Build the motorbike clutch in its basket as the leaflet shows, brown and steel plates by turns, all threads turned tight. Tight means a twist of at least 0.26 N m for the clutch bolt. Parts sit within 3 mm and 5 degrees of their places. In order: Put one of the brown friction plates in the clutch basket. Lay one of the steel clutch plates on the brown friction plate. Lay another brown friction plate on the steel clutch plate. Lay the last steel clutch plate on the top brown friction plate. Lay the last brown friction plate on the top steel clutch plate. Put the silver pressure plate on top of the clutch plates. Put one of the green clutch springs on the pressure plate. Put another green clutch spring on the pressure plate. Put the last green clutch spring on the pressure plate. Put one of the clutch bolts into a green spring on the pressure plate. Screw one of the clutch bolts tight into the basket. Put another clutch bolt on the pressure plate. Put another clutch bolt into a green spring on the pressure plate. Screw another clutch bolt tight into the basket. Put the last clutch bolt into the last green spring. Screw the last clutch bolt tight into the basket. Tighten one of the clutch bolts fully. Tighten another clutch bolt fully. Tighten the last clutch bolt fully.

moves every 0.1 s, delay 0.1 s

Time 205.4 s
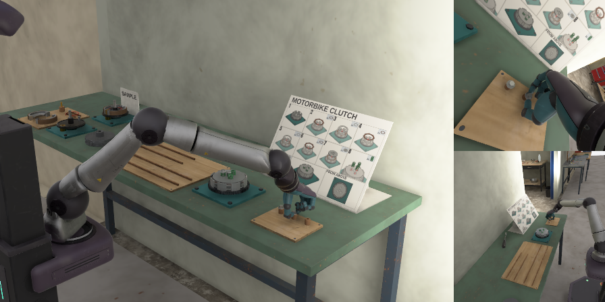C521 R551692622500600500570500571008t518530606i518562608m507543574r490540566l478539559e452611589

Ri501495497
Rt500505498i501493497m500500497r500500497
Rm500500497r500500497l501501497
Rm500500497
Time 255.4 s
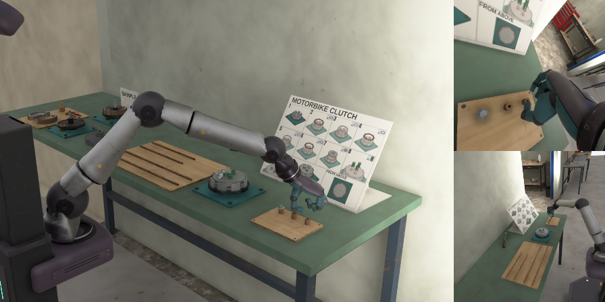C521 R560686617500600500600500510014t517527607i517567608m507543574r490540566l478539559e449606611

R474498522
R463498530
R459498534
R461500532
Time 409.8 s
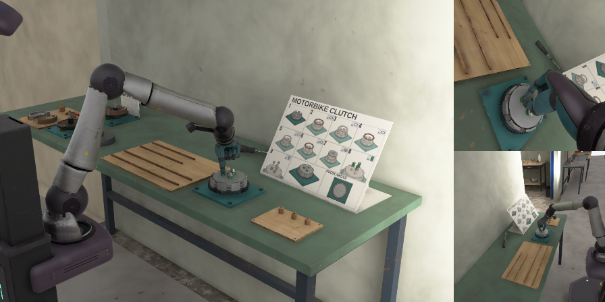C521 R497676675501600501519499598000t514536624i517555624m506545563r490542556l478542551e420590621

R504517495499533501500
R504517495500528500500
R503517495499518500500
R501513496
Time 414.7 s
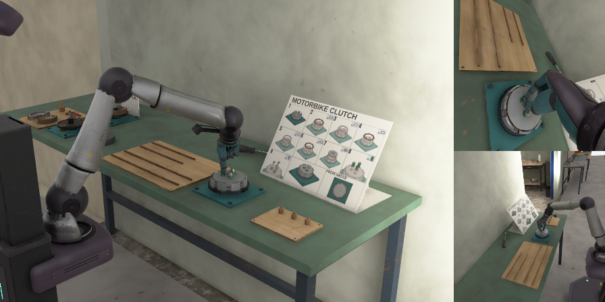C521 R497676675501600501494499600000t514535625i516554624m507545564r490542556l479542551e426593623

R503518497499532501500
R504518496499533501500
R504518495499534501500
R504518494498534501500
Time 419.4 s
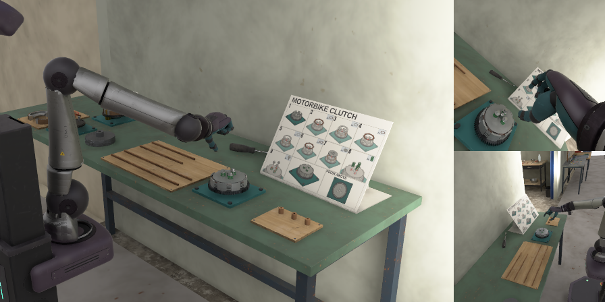C521 R495643660529579554536439571040t515509625i515584625m506544574r490540566l479539559e394583606

hold
R500500499501501500500
hold
hold
hold
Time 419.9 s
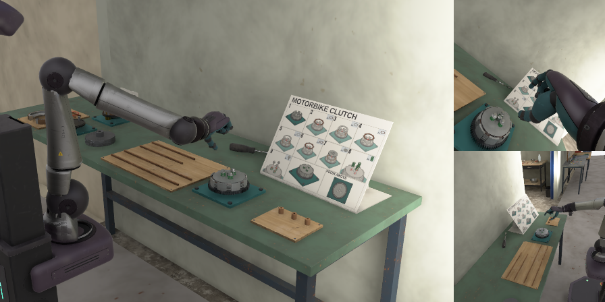C521 R495642659532577556538436567040t515509625i515584625m506544574r490540566l479539559e392583605

hold
hold
R500500501
hold
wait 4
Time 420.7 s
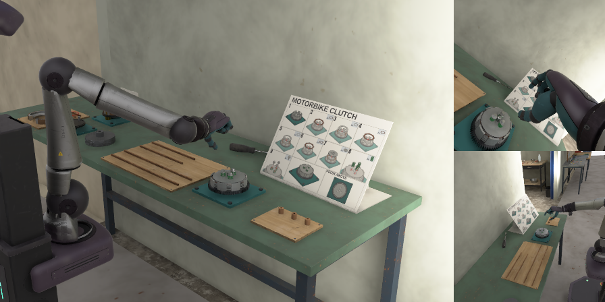C521 R495642659532577556538436567040t515509625i515584625m506544574r490540566l479539559e392583605

hold
hold
hold
hold
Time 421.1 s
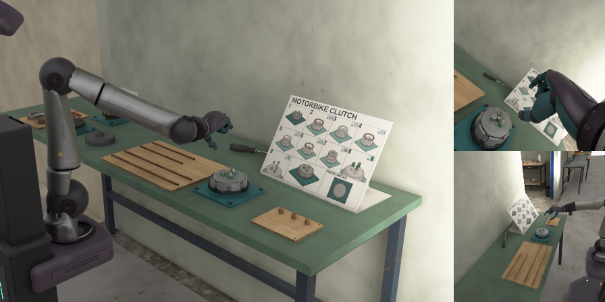C521 R495642659532577556538436567040t515509625i515584625m506544574r490540566l479539559e392583605

hold
hold
hold
hold
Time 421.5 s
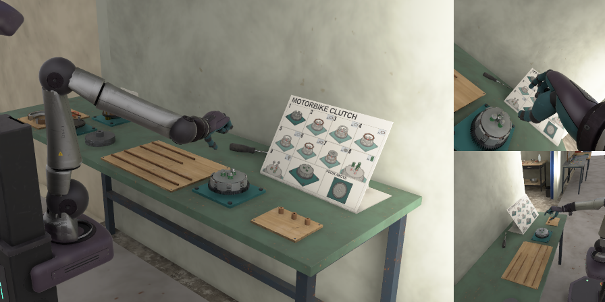C521 R495642659532577556538436567040t515509625i515584625m506544574r490540566l479539559e392583605

done
